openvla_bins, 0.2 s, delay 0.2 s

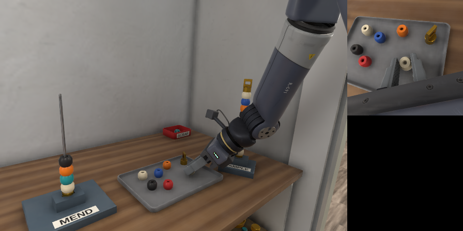R 48 144 610, -68 59 43, 39 -21 90, 24. Base. Camera 314, 4 -97 -24

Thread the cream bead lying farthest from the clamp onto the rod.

111 101 109 129 120 126 37 128 128 128
